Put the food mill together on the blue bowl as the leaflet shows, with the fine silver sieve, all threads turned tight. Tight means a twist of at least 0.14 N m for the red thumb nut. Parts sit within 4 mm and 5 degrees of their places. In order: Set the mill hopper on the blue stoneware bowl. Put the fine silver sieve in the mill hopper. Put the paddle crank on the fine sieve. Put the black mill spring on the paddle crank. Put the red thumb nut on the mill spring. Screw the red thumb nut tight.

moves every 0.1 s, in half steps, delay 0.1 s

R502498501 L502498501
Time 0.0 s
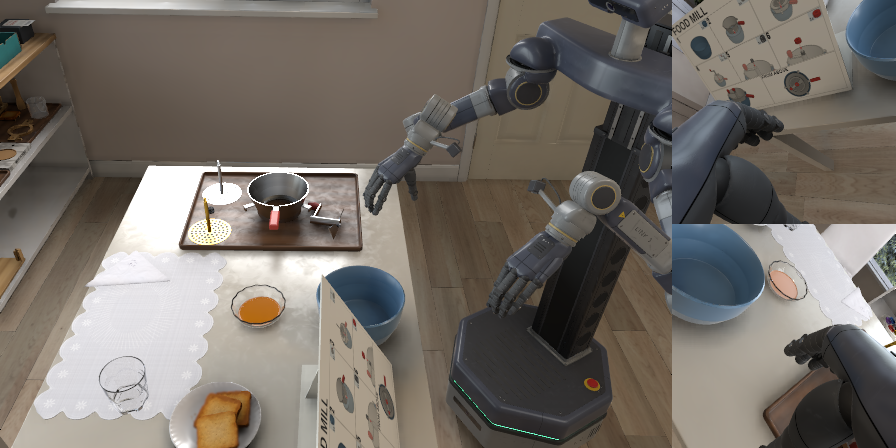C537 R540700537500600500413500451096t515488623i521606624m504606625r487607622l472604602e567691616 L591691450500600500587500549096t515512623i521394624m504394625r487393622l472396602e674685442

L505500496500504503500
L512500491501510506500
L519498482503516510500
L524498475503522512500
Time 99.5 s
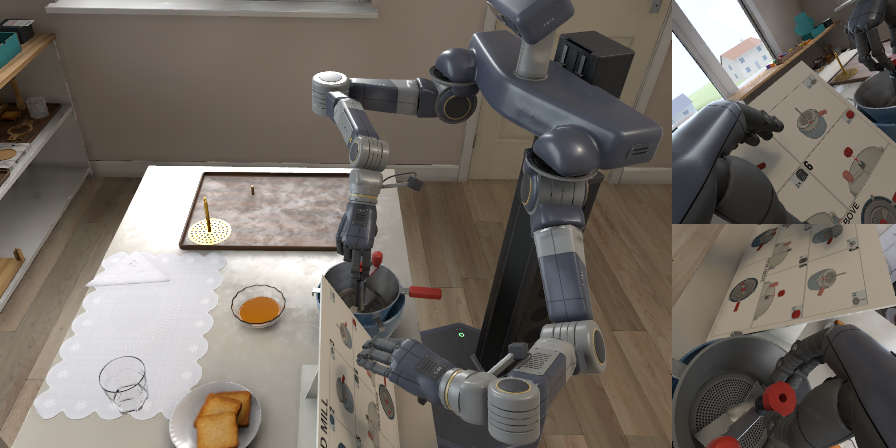C537 R518701480500600500472500404023t514529624i524566625m506568625r490540559l479540553e501649581 L529691403472586542570548447096t515512623i521394624m504394625r487393622l472396602e607691416

R504500501500594500500r500501498l500501498e509480419
R503500500501598498500
R502500501503602500500e523496397
R503498502502602501500r499501499l500501499
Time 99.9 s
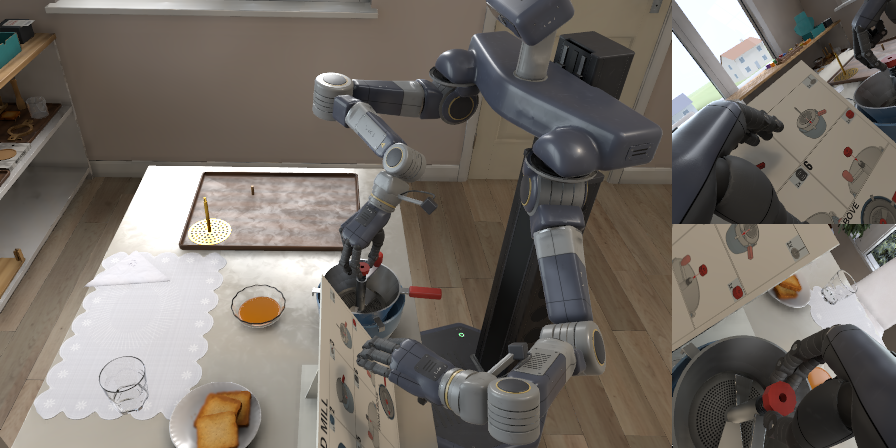C537 R519701479501600499417500445023t515529624i524566625m506568625r490541557l478541551e503645564 L529692403472586542570548447096t515512623i521394624m504394625r487393622l472396602e607691416

R503500502503602500500e539488402
R503500502503602500500e549454409
R503498502502580501500e545452431
R503498502500538500500
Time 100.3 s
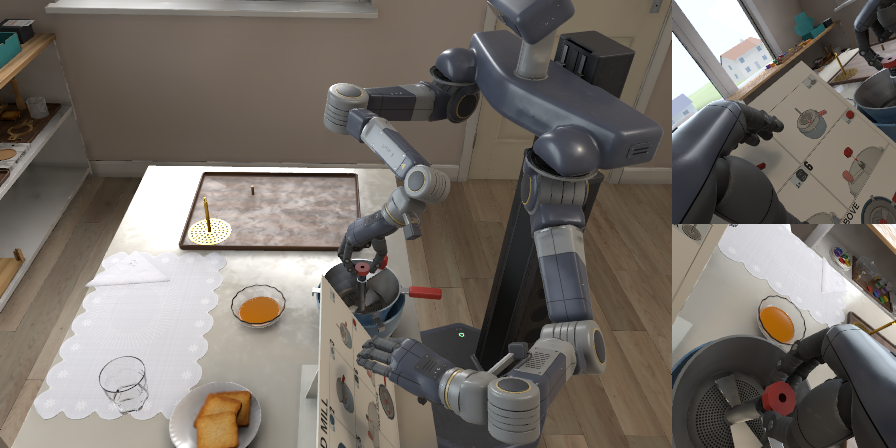C537 R519701479500600500402500518024t515528624i524566625m506568625r490542556l478542550e511640544 L529691403472586541570548447096t515512623i521394624m504394625r487393622l472396602e607691416

hold
hold
hold
hold
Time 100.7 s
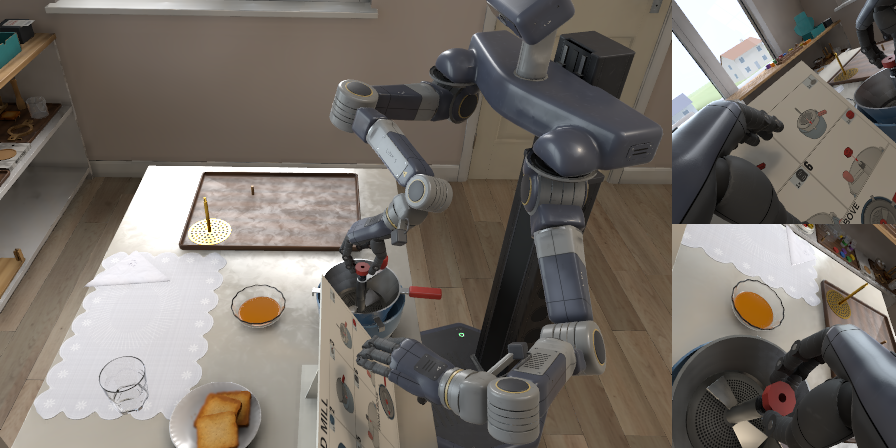C537 R519701479500600500406500534024t515528624i524566625m506568625r490542556l478542550e514638540 L529691403472586541570548447096t515512623i521394624m504394625r487393622l472396602e607691416

hold
R503498502
hold
hold
R503498502500498500500t501509498i499495499m500495499e503488500
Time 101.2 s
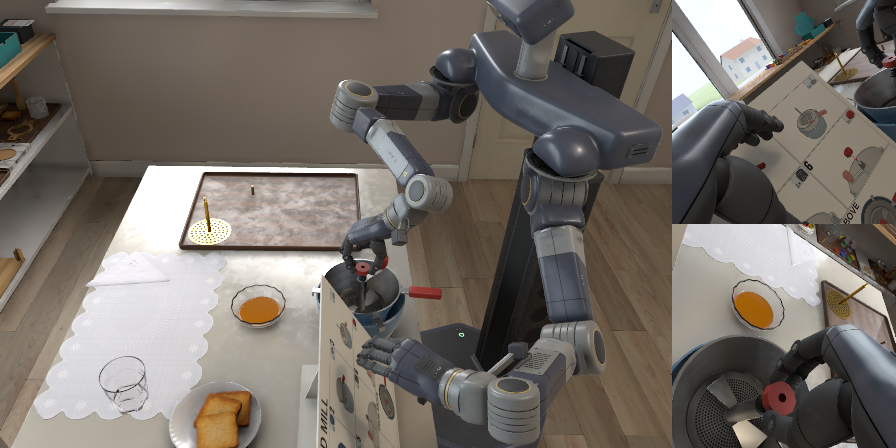C537 R519701479500600500406500534024t515528624i524566625m506568625r490542556l478542550e514638540 L529691403472586542570548447096t515512623i521394624m504394625r487393622l472396602e607691416

R503496502500494500500t500501500i500499500m500499500e503480502
R502496504500492500500t500498500i500501500m500501500e502480504
R500496503500486500500t500498500i500503500m500503500e500484507
R500496503500454500500t500497500i500504500m500504500e488480529
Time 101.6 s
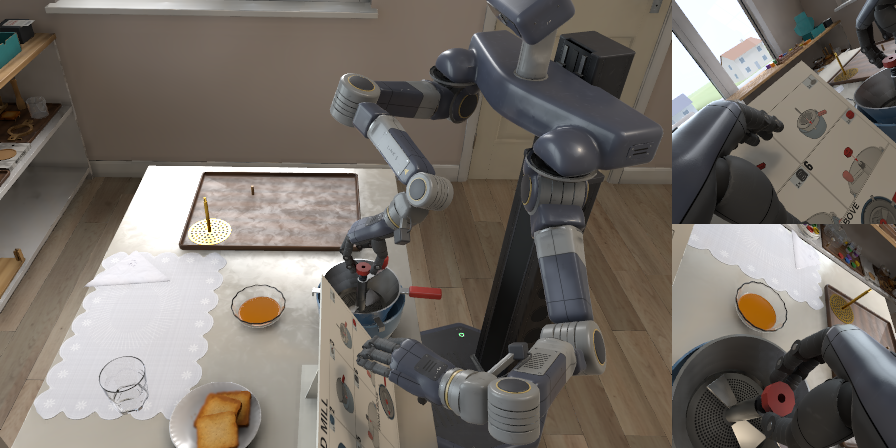C537 R519701479500600500404500529027t516526624i525568626m507569625r490542556l478542550e514634540 L529691403472586542570548447096t515512623i521394624m504394625r487393622l472396602e607691416

R502498504498420499500
R501498506498406499500t500498500m500500499
R501498506500404500500i500501500m500499500r500499502l500499501
R499498504500402500500t500499500r500500503l500498504e471502596
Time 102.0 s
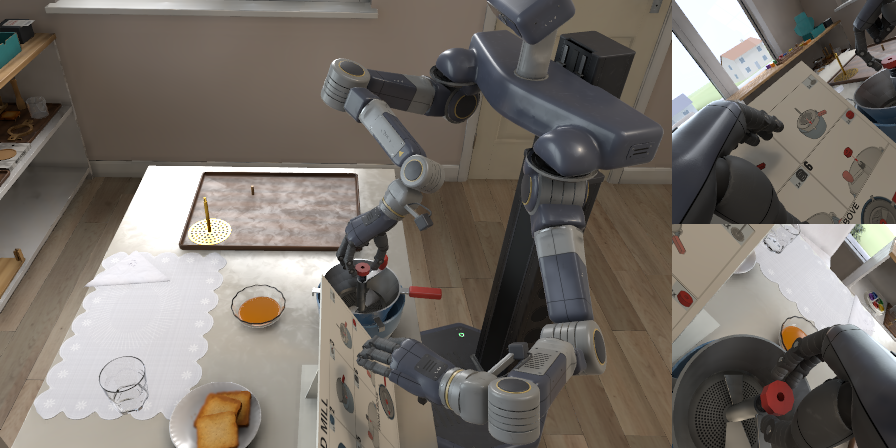C537 R519701480501600500404501471032t515524624i525571626m507572625r490542556l478542550e509631552 L529691403472586542570548447096t515512623i521394624m504394625r487393622l472396602e607691416

R500500503498402499500t500498500i499501500r500499503l500499503
R500498503498408499500r500499506l501499505e482516587
R500498503498412499500r500500504l501499503
R500498503497418500500r500500504l501500502e492524557
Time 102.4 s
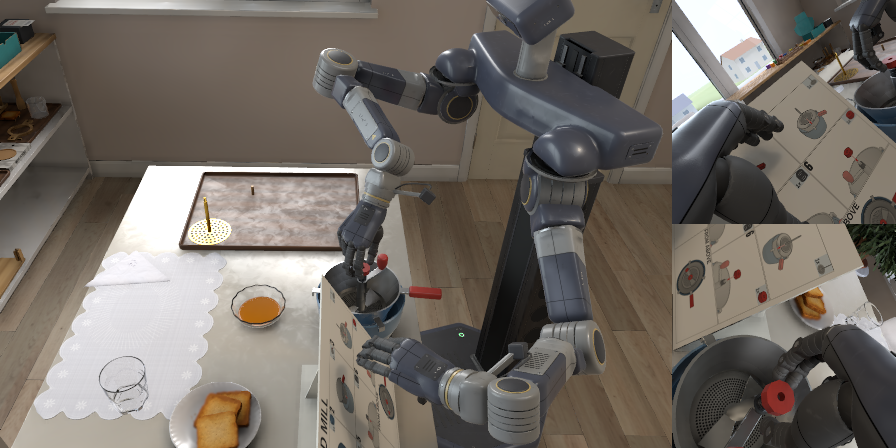C537 R519701480500600501448501415034t515522624i524572626m507572625r490541561l478540555e504633572 L529691403472586542570548447096t515512623i521394624m504394625r487393622l472396602e607691416

R498500503497426500500r500500502l500500502
R499498502500430500500r500500502
R499500502500430500500r500500502
R499500502500428500500l501500501e494592495
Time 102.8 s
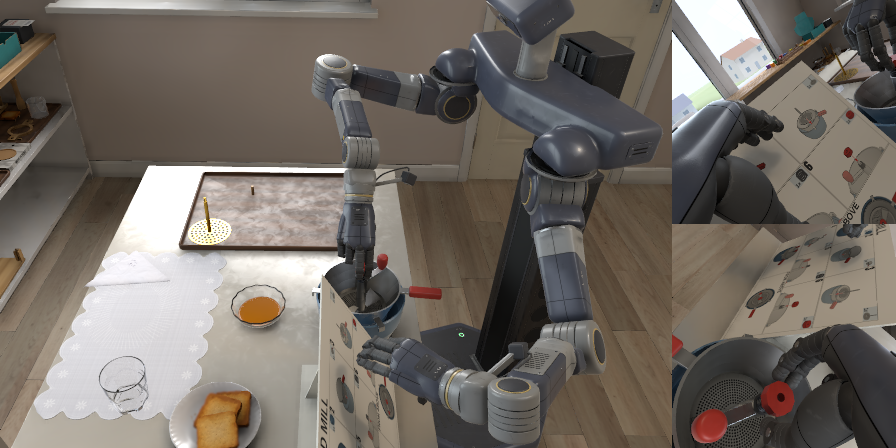C537 R519701480500600501501501400035t515522624i524572626m507572625r490541564l478540558e502640582 L529691403472586542570548447096t515512623i521394624m504394625r487393622l472396602e607691416

R500498503500422500500l501500501e500614477
R500500503500412500500r500499501
R500502503499404502500l500499501
R502500501499402502500
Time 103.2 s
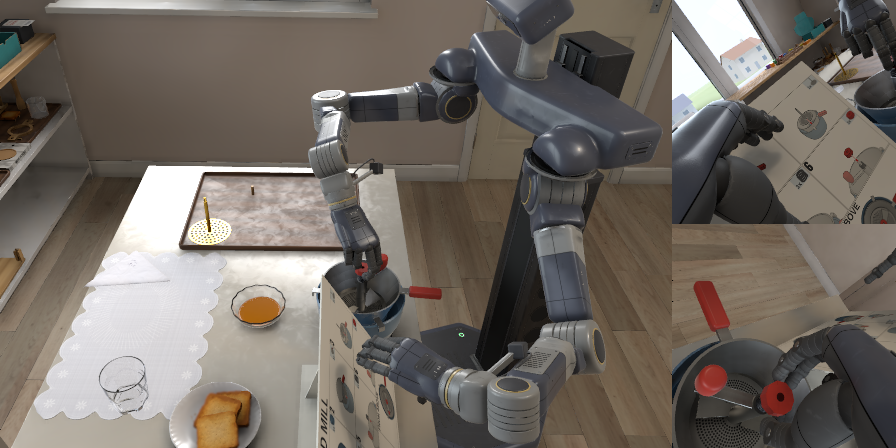C537 R518701480501600501559500419035t515522624i524572626m507572625r490540566l479540559e502659577 L529691403472587541570548447096t515512623i521394624m504394625r487393622l472396602e607691416

R502498501499414502500
R502498501500450500500
hold
hold
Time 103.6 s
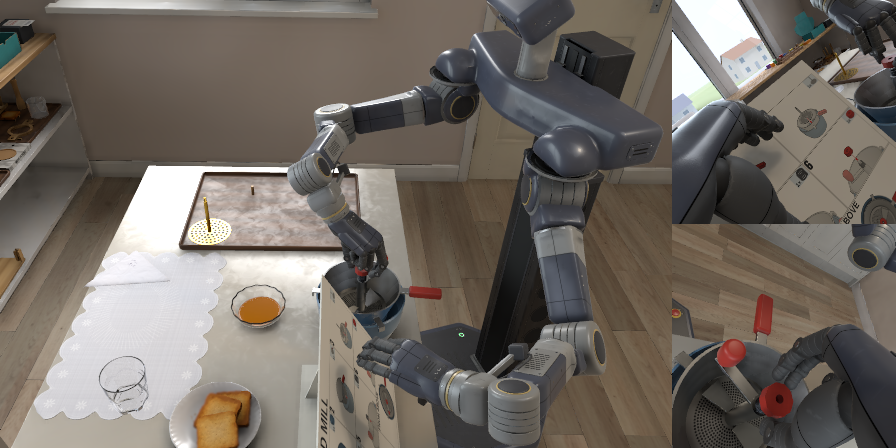C537 R518701479501600500591499458035t515522624i524572626m507572625r490540566l478539559e504661562 L529692403472586542570548447096t515512623i521394624m504394625r487393622l472396602e607691416

hold
R500500503
hold
R499500502
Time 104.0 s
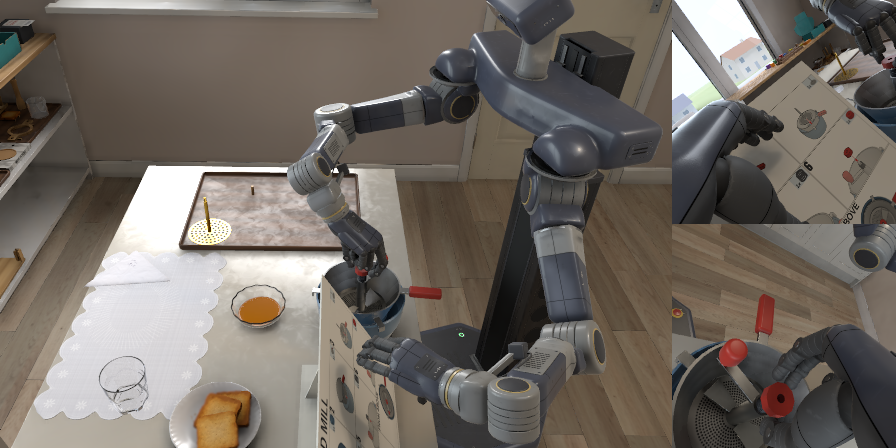C537 R518701480500600500591500458035t515522624i524572626m507572625r490540566l478539559e504661562 L529691403472586542570548447096t515512623i521394624m504394625r487393622l472396602e607691416

hold
R500500503
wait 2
R502500504499504502500t500501501i500497500m500498500
R503500502499506502500t500509501i500489500m500490500
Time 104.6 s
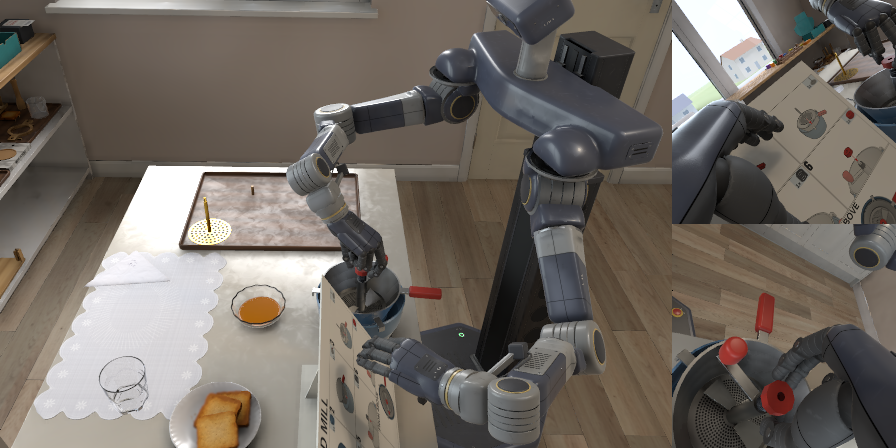C537 R518701480500600500591500458035t515522624i524572626m507572625r490540566l478539559e504661562 L529691403472586542570548447096t515512623i521394624m504394625r487393622l472396602e607691416

R503498502499508502500t500511500i500488500m500488500
R502498504500514500500t500502499i500499499m500499499e496494512
R499500504502546501500t501508497i499499498m499499498r500500498l501500499
R499502504502580501500t502516494i499497497m499496496r500500497l501500497
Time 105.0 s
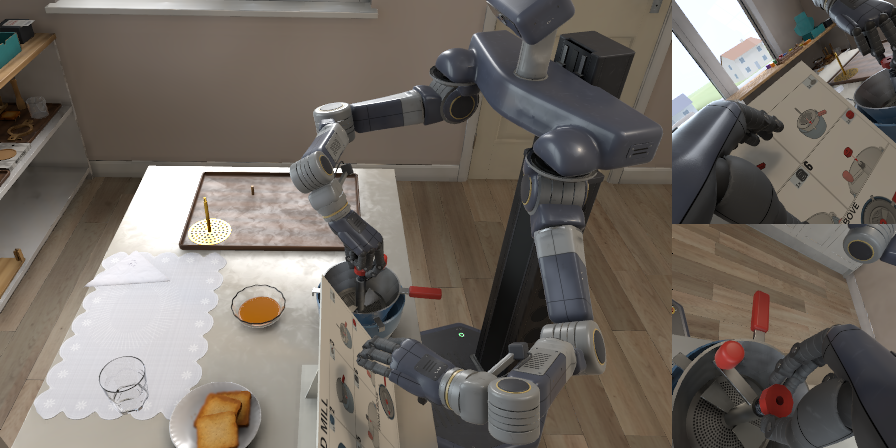C537 R518701479500600500587500451026t514525625i524565626m507566627r490540566l478539559e504661564 L529691403472586542570548447096t515512623i521394624m504394625r487393622l472396602e607691416

R502500504497594500500t503518495i499493498m499493497e492496574
R504498505497594500500t503518495i499490498m500491497r500500497l501501497
R505498504498588499500r500500497l501501497e496462542
R504500501500582500500m500490497
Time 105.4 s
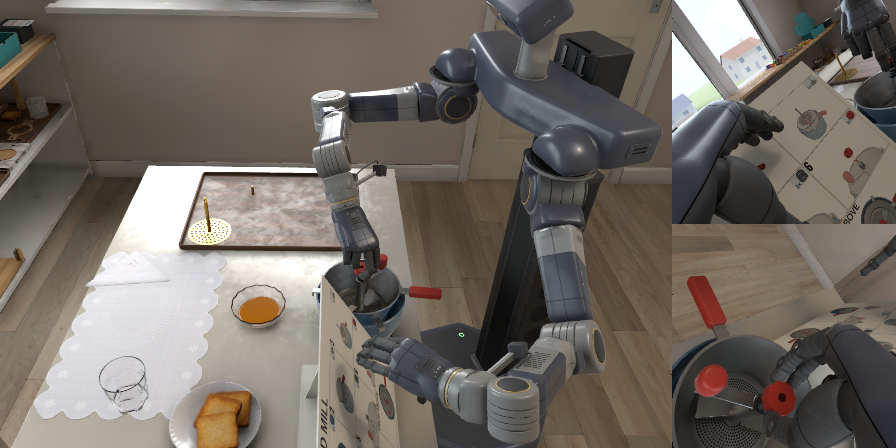C537 R518701480499600500539501408024t515528624i524567625m506567625r490540563l479539556e502659579 L529691403472586541570548447096t515512623i521394624m504394625r487393622l472396602e607691416

R503500502500578500500r500500497l500500498e499470504
R503500502500578500500m500491497l500500498
R503500502500580500500r500501497l500500498
R503500502500586500500e500476450
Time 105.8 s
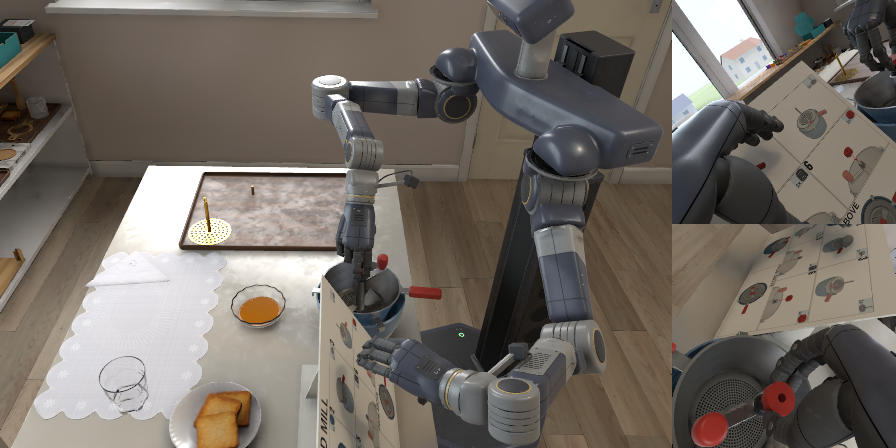C537 R518701480500600500480500402023t515528624i524566625m506567625r490540559l479540553e501651581 L529691403472586542570548447096t515512623i521394624m504394625r487393622l472396602e607690416

R503500502501592498500
R502500501503596500500i498490497r500501499l500501499e513480407
R502500501502600501500
R503498500502600501500
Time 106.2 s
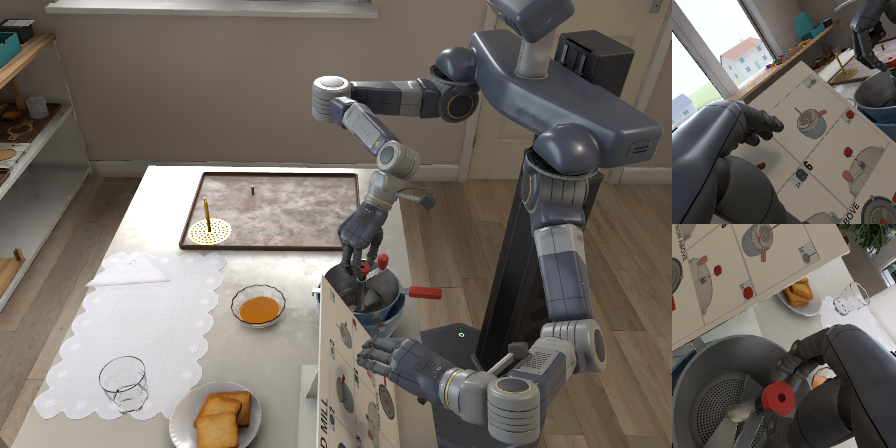C537 R518702480501600500423501436023t515528624i524566625m506567625r490541557l479540552e502647567 L529692403472586541570548447096t515512623i521394624m504394625r487393622l472396602e607691416

R504498501503600500500r499501499l500501499e534494398
R503500502503600500500e543460402
R503500502504596501500e551438413
R503498502502566501500e538450446
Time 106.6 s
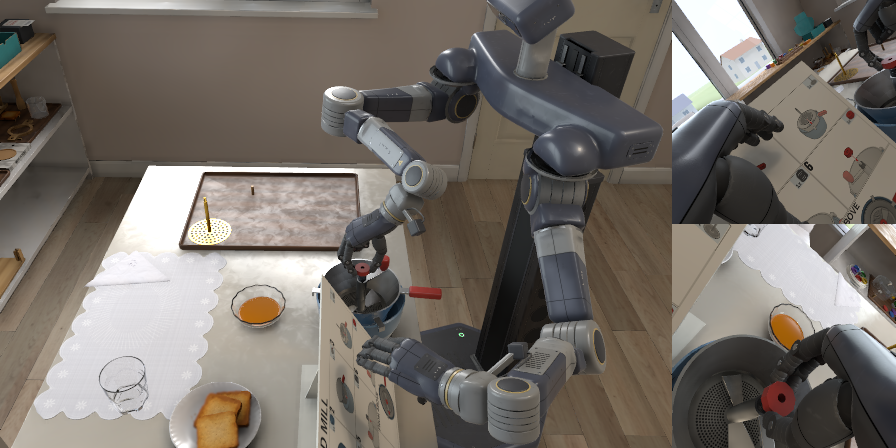C537 R518702479501600499400501506023t515528624i524566625m506566625r490542556l478541551e509643547 L529691403472586541570548447096t515512623i521394624m504394625r487393622l472396602e607690416

R503496502500526500500
R502498504
hold
Rt502517495m500492497r500501499
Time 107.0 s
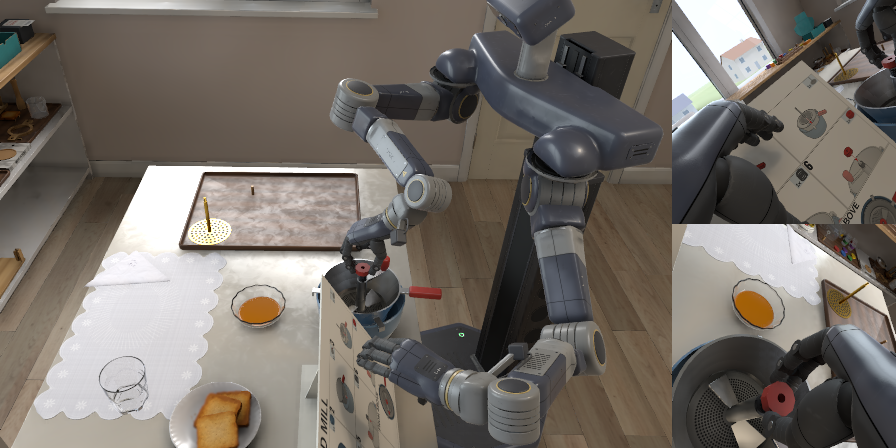C537 R519701479501600500406501534023t515528624i524566625m506566625r490542556l478542551e514637540 L529691403472586542570548447096t515512623i521394624m504394625r487393622l472396602e607691416

Rt501508498i499496499m500496499r500501500
R502496501500496503500t499500500i500501500m500501500r500499500e503488500
R502496501500492503500t500498500i500502500m500502500r500499500e504480501
R502496504500492500500t500497500i500502500m500503500
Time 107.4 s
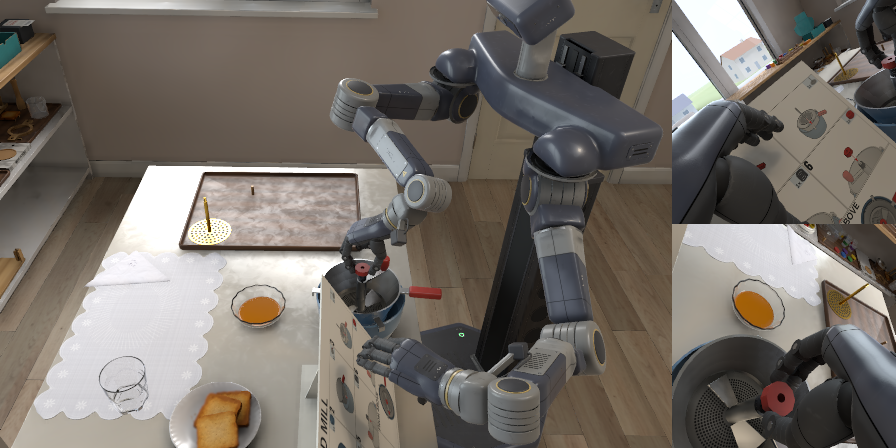C537 R519701479500600500406500533025t516527624i524567625m506567625r490542556l478542551e514636540 L529691403472586542570548447096t515512623i521394624m504394625r487393622l472396602e607691416

R502496504500468500500t500497500i500503500m500503500e492482521
R500498503500430500500
R501498506500406500500r500500501l500500501
R501498506498400499500t500499500r500499504l500499503
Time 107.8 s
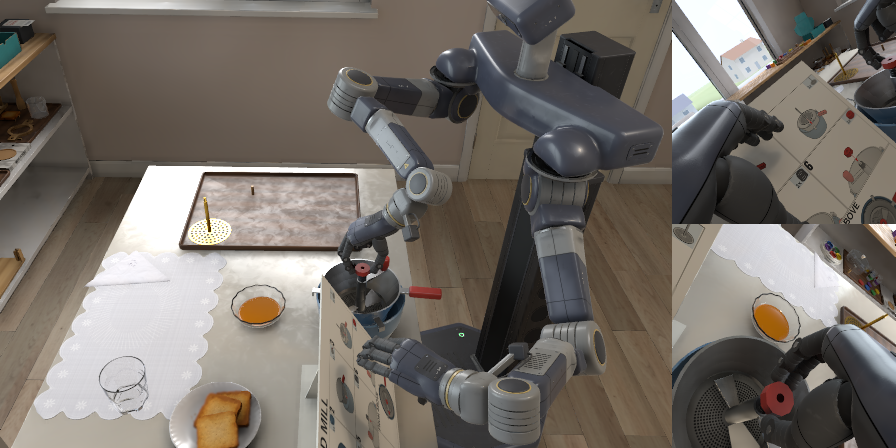C537 R519701479500600501400500505032t515524624i524571625m506571625r490541556l478542551e512632546 L529691403472586542570548447096t515512623i521394624m504394625r487393622l472396602e607691416

R499498504498400499500t500499500m500501500r500499503e468498599
R502498504500398500500i499501500r500499506l501498506
R502498504500404500500t500499500l500500504e480512593
R500498503498414499500l500500503
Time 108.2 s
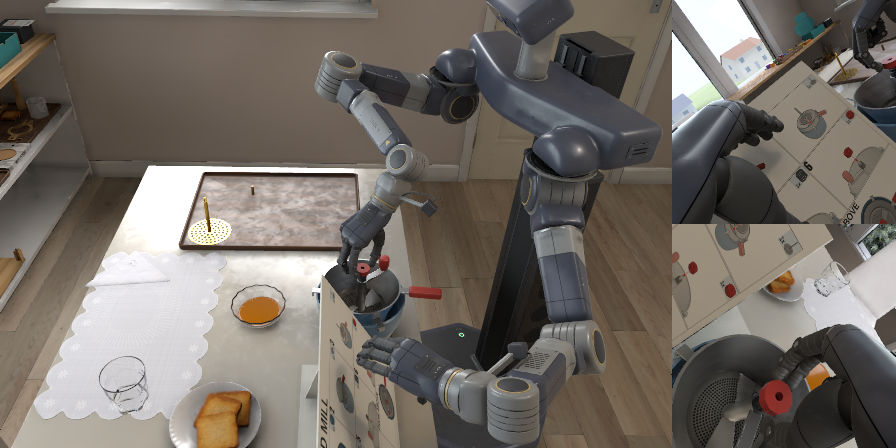C537 R518701480500600501425500434033t515523624i524571625m506572625r490540560l478540554e505632567 L529691403472586542570548447096t515512623i521394624m504394625r487393622l472396602e607691416

R499498502498420499500r500500502l500500502e490522563
R499500502498424499500r500500502
R499498502498428499500r500500502
R499498502498430499500r500500502l501500501
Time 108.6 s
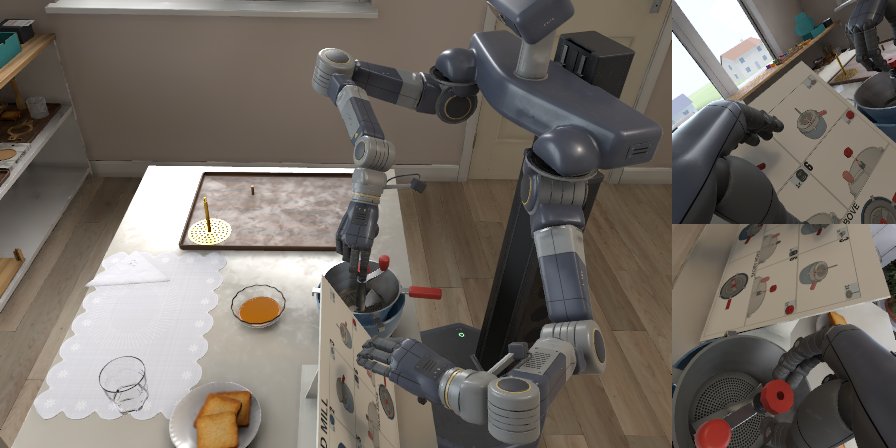C537 R518701480500600501478501403035t515522624i523572625m506572625r490540564l478540558e503636580 L529691403472586542570548447096t515512623i521394624m504394625r487393622l472396602e607691416

R499498502499428502500e493584502
R499500502499426502500e498606483
R500502503500418500500l500499501e504596458
R500502503502406501500
